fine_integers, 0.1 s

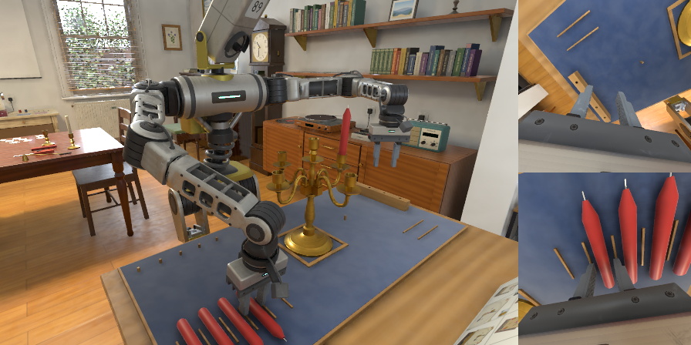R 534 -197 851, -18 -1 -98, 5 -100 0, 32. L 425 377 1014, 0 0 -100, -67 -75 0, 43. Base. Camera 941 -453 1316, -78 52 -35, 56 83 -1
53406,-19684,85120,31183,811,-2834,3235,42477,37651,101371,-29342,11172,-17,4262,0,0,0

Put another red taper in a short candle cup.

53392,-19689,85122,31232,816,-2652,1735,42451,37637,101398,-29344,11170,-17,4262,-5,-3,-1
